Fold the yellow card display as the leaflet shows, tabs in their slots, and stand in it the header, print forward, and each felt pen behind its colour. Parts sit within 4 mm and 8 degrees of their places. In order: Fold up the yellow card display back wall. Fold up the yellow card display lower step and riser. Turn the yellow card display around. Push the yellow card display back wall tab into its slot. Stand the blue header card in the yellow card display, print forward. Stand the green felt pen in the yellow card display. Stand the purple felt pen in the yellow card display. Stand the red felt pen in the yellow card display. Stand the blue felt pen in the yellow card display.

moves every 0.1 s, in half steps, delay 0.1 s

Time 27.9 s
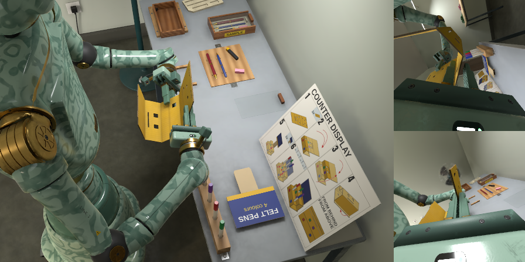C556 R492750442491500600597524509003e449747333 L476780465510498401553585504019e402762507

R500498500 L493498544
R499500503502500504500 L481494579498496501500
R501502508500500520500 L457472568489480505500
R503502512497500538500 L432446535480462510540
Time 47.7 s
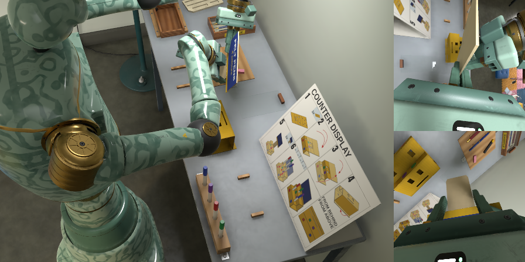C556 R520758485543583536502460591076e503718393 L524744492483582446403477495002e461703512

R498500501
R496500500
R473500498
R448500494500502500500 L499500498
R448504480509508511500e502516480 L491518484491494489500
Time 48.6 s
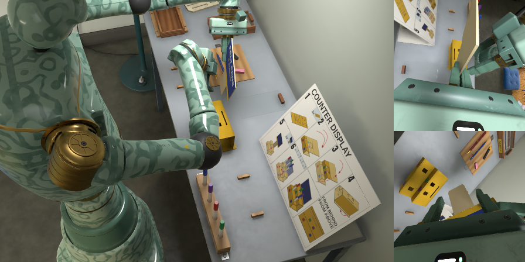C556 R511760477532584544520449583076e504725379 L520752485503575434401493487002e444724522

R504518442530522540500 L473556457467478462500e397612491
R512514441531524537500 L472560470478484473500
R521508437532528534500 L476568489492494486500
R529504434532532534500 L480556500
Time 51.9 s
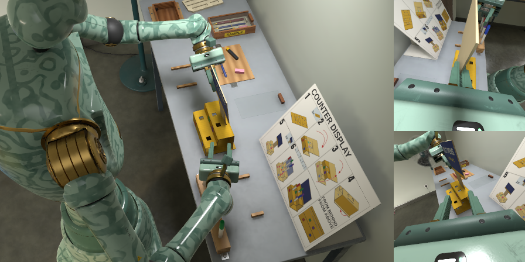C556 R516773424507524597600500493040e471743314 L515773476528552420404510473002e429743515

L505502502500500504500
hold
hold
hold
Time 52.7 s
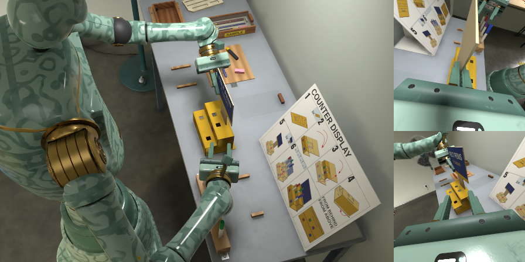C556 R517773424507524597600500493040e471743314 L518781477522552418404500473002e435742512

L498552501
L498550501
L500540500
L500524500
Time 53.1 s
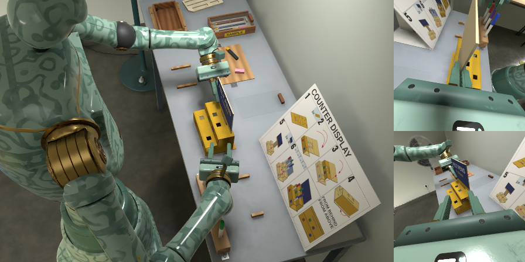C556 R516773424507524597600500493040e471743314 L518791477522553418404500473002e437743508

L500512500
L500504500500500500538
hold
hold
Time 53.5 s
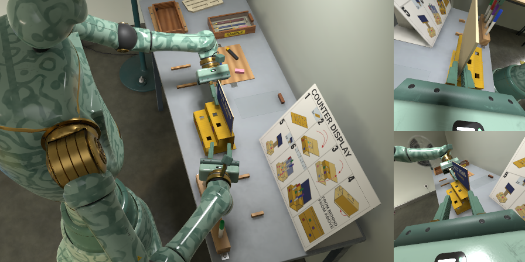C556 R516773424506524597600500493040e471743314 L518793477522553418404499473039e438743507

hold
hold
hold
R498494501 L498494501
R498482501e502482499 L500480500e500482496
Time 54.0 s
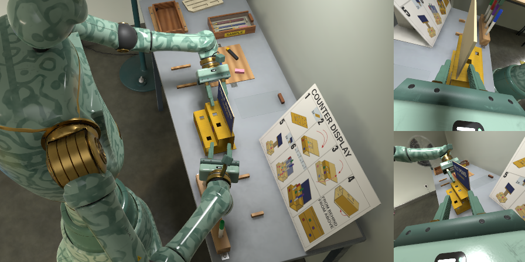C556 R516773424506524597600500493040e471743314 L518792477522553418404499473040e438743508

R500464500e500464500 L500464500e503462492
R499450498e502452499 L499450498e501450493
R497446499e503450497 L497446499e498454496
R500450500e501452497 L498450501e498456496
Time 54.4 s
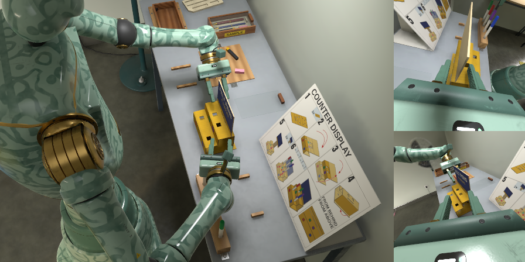C556 R516765424506524597600500493040e471734313 L518784477523553418404500473040e438734507

R500458500e500458500 L498458501e503456492
R500466500e495462504 L500468500e506454489
R500480500e494474507 L499480498e510460487
Le507480491
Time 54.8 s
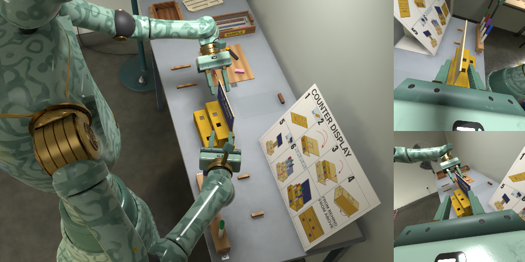C556 R516757424507524597600500493040e471726314 L518776477523553418404500473040e439725504

L498500501
hold
hold
R499500492500502500496 L498494505
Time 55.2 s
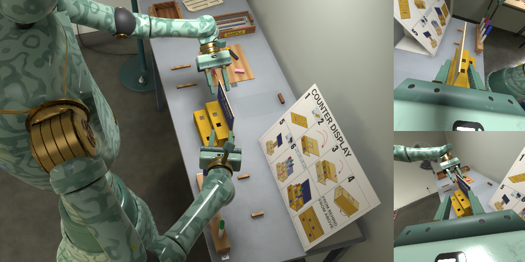C556 R516757424506524597600500493040e471726314 L518776477523553418404499473040e439725504

R496510460494514502500 L489476537
R496522424491526504500 L478458568498498501510
R493526405489532505500 L467468566492490497500
R494528403487534505500 L458492544486480493500
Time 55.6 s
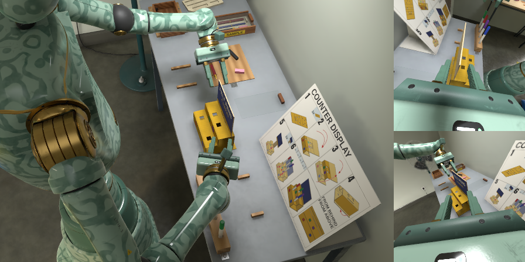C556 R516760413518529594598502481036e464721304 L516770486524552418404499472050e434724511

R495528405487534505500 L453510528483472490500
R496528402487534505500 L452516525480468489500
R496530402489534505500 L451520523480468489500
R495530400489534505500 L450520521480470489500
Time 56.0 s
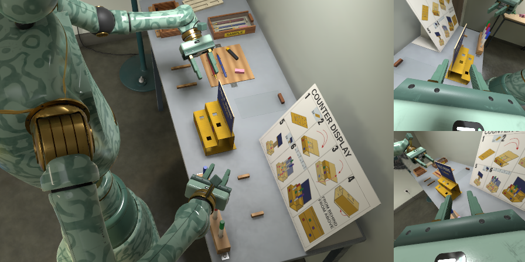C556 R515766392539539584590502457036e453712293 L506772492544540419412501453050e414734512

R493530401487534505500 L450520521480470489500
R495530400487534505500 L453518522481470491500
R495530400487534505500 L471514514489480494500
R495528405489534505500 L489506505
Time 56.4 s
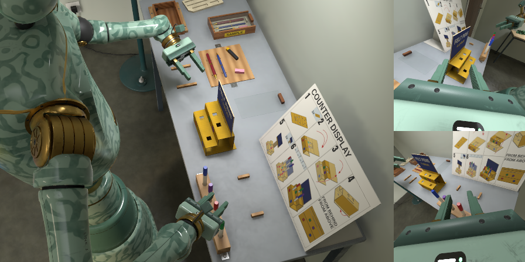C556 R514772371555547569577501437036e442706288 L496776497562526426424500435050e399739508

R498518438493522503500
R500508474
hold
hold
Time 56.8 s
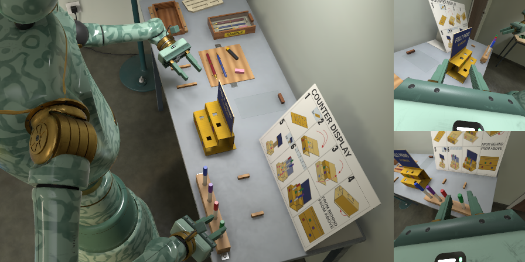C556 R514775361562551559569499428036e438704287 L496777497563525427424500435050e399740508

hold
R514534514
R529566527500502500500
R527560528
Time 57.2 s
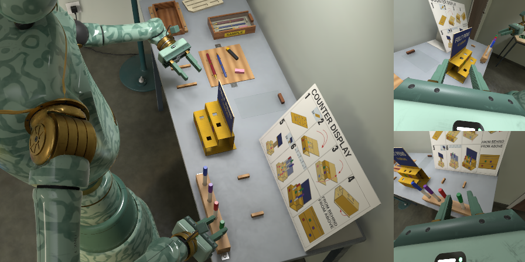C556 R517782364563551559569499427036e439712291 L496777497563525427424500435050e399740508

R513536516
R505518507
hold
hold
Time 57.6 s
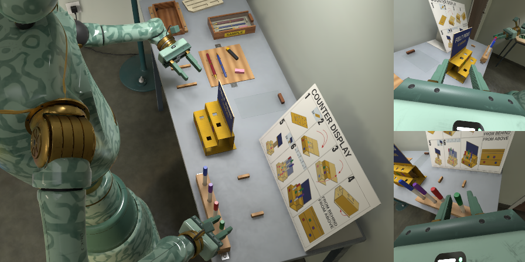C556 R519787366563551559569499427036e440717295 L496777497563525427424500435050e399740508

R500498500501500502471
hold
hold
R499500498
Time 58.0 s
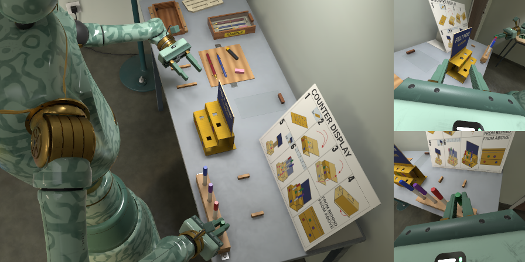C556 R518787366562551559569500427013e441716294 L496777497563525427424500435050e399740508

R499494498
R499462498499500498500
R503426503
R524418520
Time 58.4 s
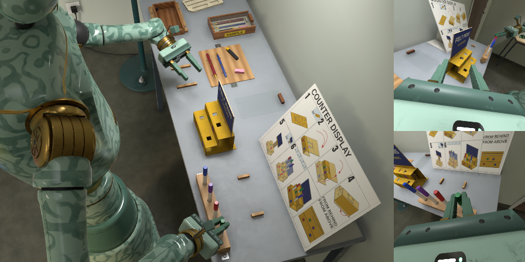C556 R519779366563551558568500427013e446708290 L496776497563525427424500435050e399740508

R547430539
R552450563e584482515
R542464584500502500500e570516532
R517476601500504500500e553544543
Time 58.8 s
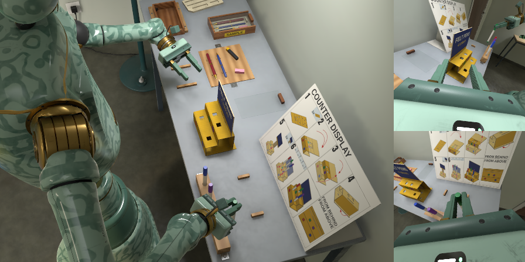C556 R528768379563551558568499427012e463703292 L496777497563525427424500435050e399740508

R494480609500506500500e537560552
R484484611501506502500e526572561
R482484612501506502500e523576571
R482484612500506500500
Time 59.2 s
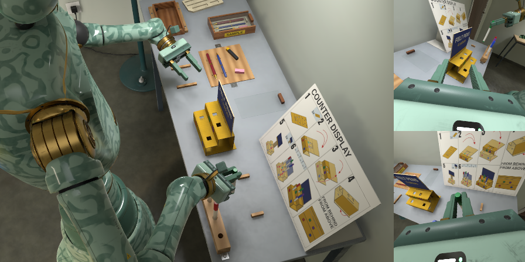C556 R526765402566551555565500424012e470717304 L496777497563525427424500435050e399740508

R484484611500506500500
R484484611500508500500
R482486612500508500500
R480488613500508500500
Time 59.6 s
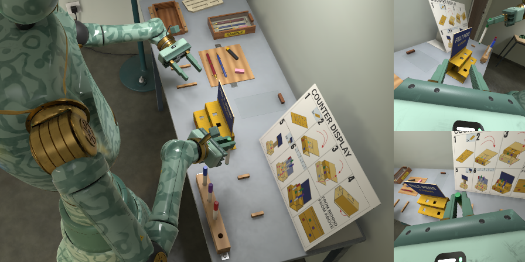C556 R522762426569551552560500420012e473732326 L496777497563525427424500435050e399740508

R481488610500508500500
R478490609500510500500
R477494610500512500500
R477500610500512500500
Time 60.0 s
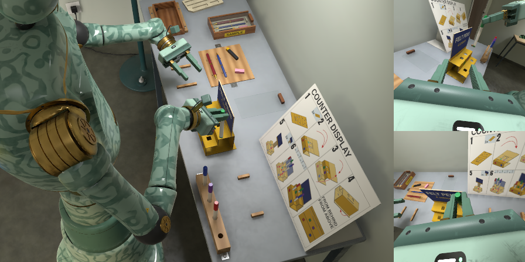C556 R518760449572551546554499416012e472741352 L496777497563525427424500435050e399740508

R479502606500512500500
R483514589
R489522567
R496516536
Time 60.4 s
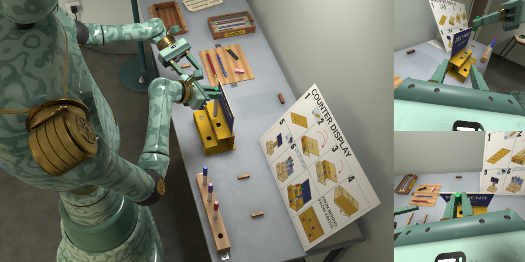C556 R515762469575551542550499413012e467742374 L496777497563525427424500435050e399740508

R500508511503500501500
hold
R500502496
hold
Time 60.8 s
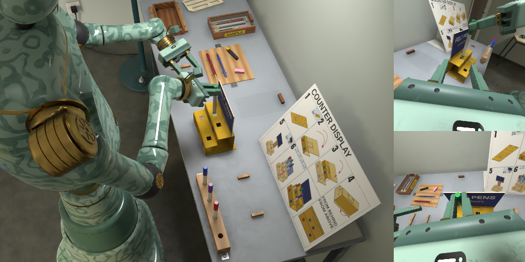C556 R515763470575551543550500413012e466741375 L496777497563525427424500435050e399740508

hold
R502504499
R504508500
R504516500
R502526499
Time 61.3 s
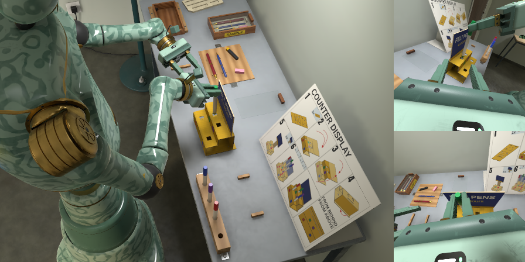C556 R515764470575551543550500413012e466741375 L496777497563525427424500435050e399740508

R499550498
R499570498e490502502
R497582499e490502506
R497580499
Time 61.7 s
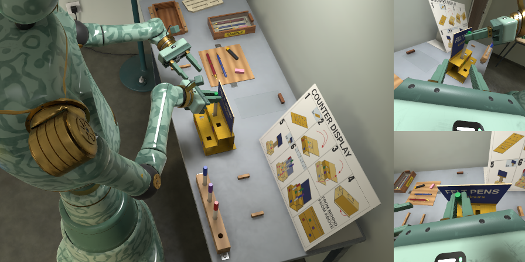C556 R515776470575551542549500413012e464742376 L496777497563525427424500435050e399740508

R497560499
R499536498
R499516498
hold
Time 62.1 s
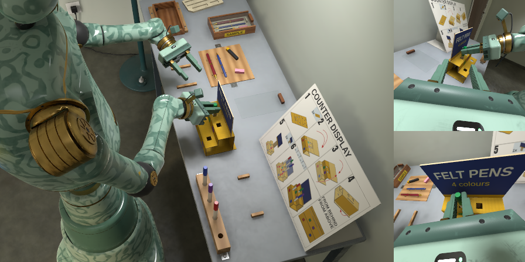C556 R515787470575551543550500413012e462742377 L496777497563525427424500435050e399740508

hold
hold
hold
R500498500498500501510
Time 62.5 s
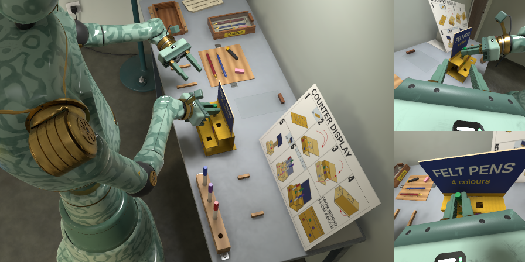C556 R515788470575551543550500413012e462742377 L496777497563525427424500435050e399740508

R497496499498500501509
R489486494
R477472486
R469446483
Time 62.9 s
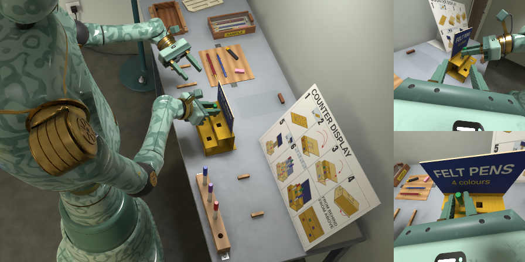C556 R514786469574551543550500413021e461743375 L496777497563525427424500435050e399740508

R468430476500502500515e498508464
R480448441500506500500e498508442
R488480403499508503500e490510415
R492498384499510503500e487508401
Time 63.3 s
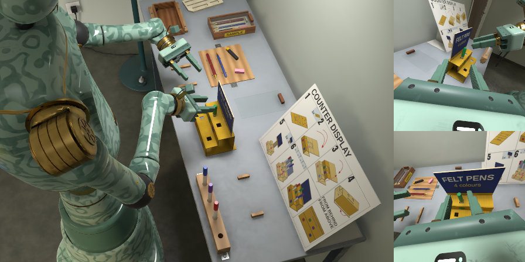C556 R508775460575552541548500412036e460745362 L496777497563525427424500435050e399740508

R495500379498512501500e487504401
R495500380498514501500e485496402
R494500381499514503500
R494500381499512503500
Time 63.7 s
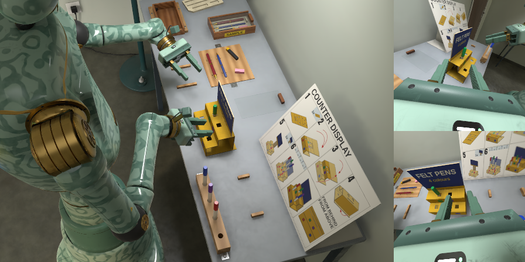C556 R507775435577554534541500409036e457745341 L496777497563525427424500435050e399740508

R494502381498512501500
R494502381498512501500
R493500379498512501500e490456404
R494500381498512501500e495448406
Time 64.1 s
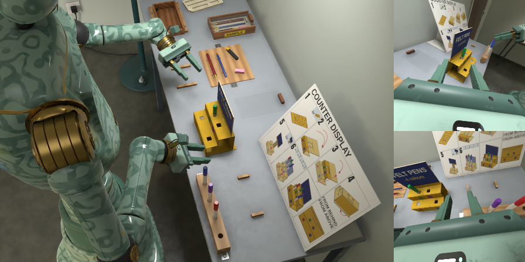C556 R505775410578556528533500406036e454737321 L496777497563525427424500435050e399740508

R495500389498512501500
R498500429498508501500
R499500472
R500500496500502500500
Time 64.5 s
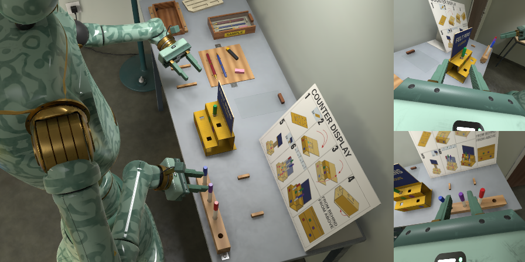C556 R504775392579557523527500404036e454730309 L496776497563525427424500435050e399740508

hold
hold
hold
R520536507
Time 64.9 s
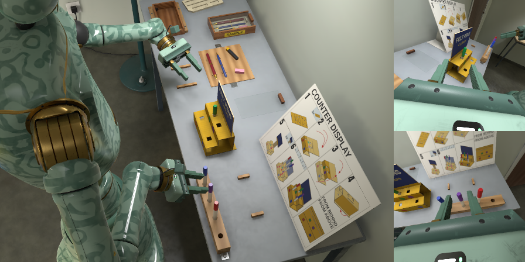C556 R504775392579557522527500404036e453730309 L496777497563525427424500435050e399740508

R539566516
R537560515
R521536509
R508516503
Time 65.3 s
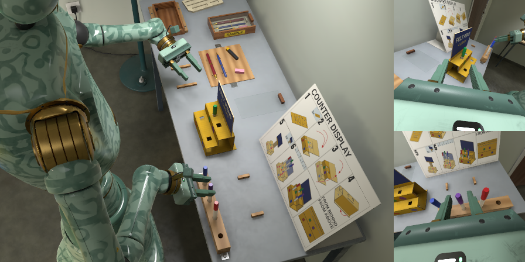C556 R511786394579557522527500404036e455733314 L496777497563525427424500435050e399740508

hold
hold
R500500500500500500471
hold
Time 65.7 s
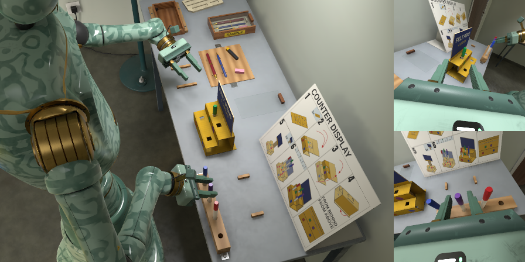C556 R511787395579557522527500404036e455734315 L496777497563525427424500435050e399740508

hold
hold
R500492500
R500462500
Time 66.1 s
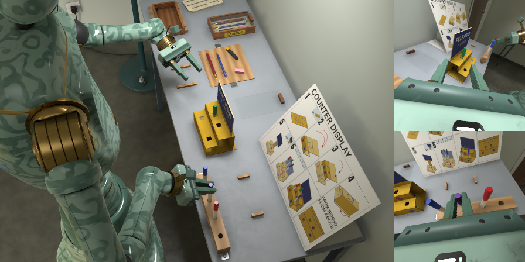C556 R511787395579557522527500404012e455733315 L496777497563525427424500435050e399740508

R503430503
R519422514
R541432531
R553446554e546514548
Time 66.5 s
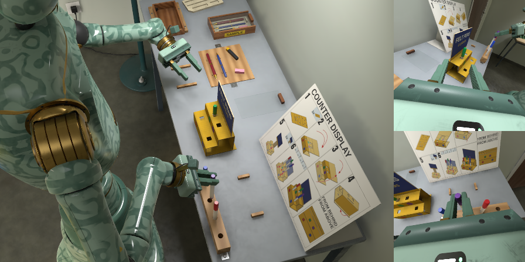C556 R515772398579557522527500404012e460732315 L496776497563525427424500435050e399740508

R551456574e548522569
R525462591500496500500
R497466601500494500500
R483468605500494500500
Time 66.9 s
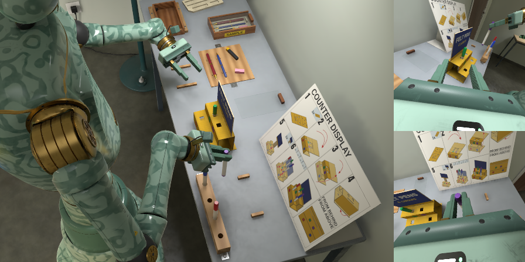C556 R521764416579557523529499404012e467738332 L496777497563525427424500435050e399740508

R481474605
R487484608500496500500e511516604
R492492610500496500500e510508602
R494498609501494502500e508502601
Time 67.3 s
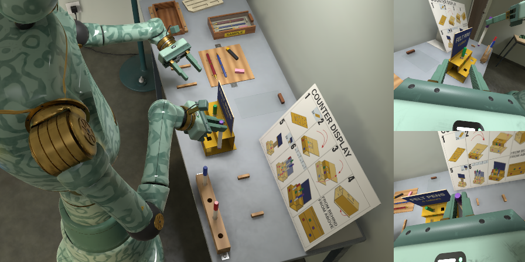C556 R519760439578557525531499405012e469742354 L496777497563525427424500435050e399740508

R493504607e502498597
R498514588e498494579
R501520565502498499500
R501516534
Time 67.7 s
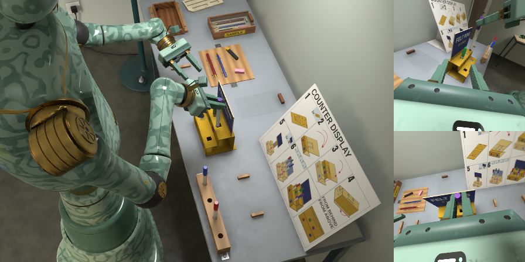C556 R518763458578557527533499406012e469741371 L496777497563525427424500435050e399740508

R500508511
hold
hold
hold
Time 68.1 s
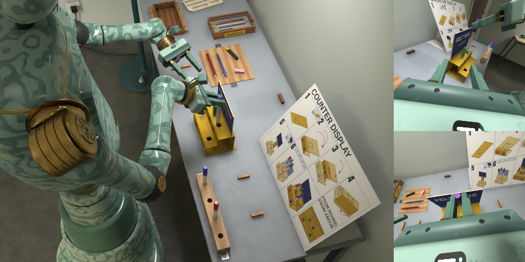C556 R518764459578557527534500406012e468741373 L496777497563525427424500435050e399740508

hold
R502504499
R506508498
R504516498
R501526497
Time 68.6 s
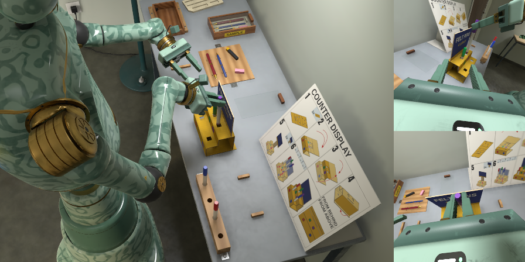C556 R519765459578557527533500406012e468741372 L496777497563525427424500435050e399740508

R499548498
R499570498e489506500
R498582501e488504503
R499582498e488504507
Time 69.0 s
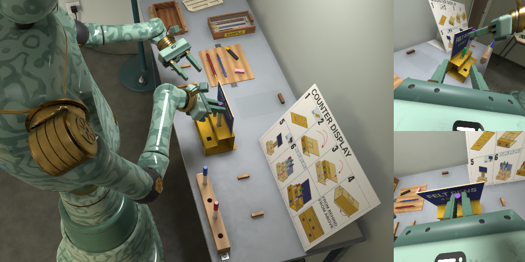C556 R519777459578557527533500406012e466742373 L496777497563525427424500435050e399740508

R497560499
R497536499
hold
R500504500
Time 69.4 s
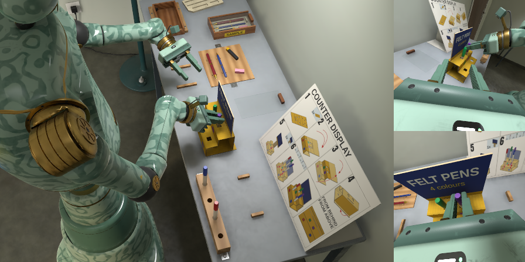C556 R519788459578557527534500406012e464743374 L496777497563525427424500435050e399740508

hold
hold
R499498498500500500510
R497496499500500500509
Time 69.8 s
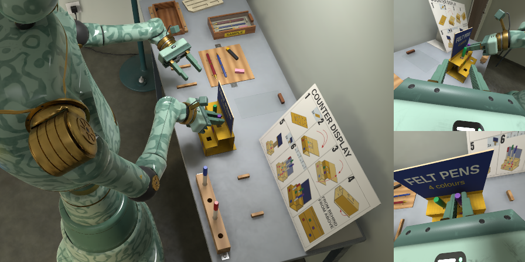C556 R519788459578557528534500406012e464743374 L496777497563525427424500435050e399740508

R487486495
R475472491
R467446488
R466430482500500500524e497506473
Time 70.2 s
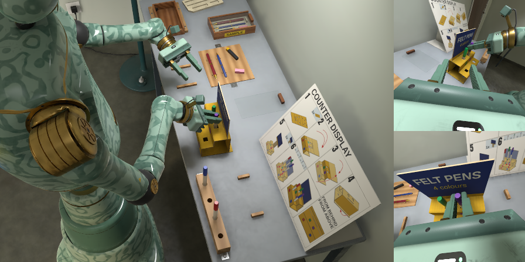C556 R514782458577557528534500406021e462744371 L496777497563525427424500435050e399740508

R478448448500502500500e500506448
R490480413500504500500e498506418
R496496393e496504402
R496500391499504498500e494498398
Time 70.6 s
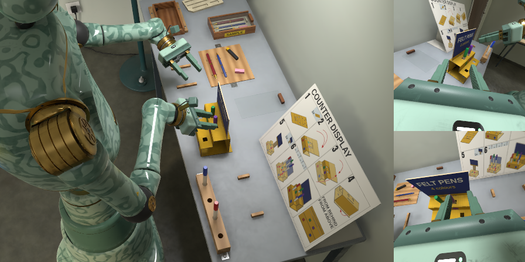C556 R511775442577557527533500405036e462745355 L496777497563525427424500435050e399740508

R496500391
R496500393499504498500
R496500393
R496498391500504500500
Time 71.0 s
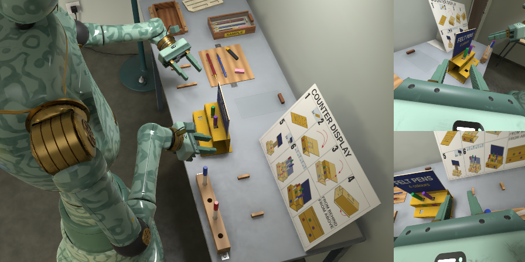C556 R510775420578557525531500405036e460741334 L496777497563525427424500435050e399740508

R496498391e497456399
R496500391499504498500e498446403
R496500393499504498500
R496500393
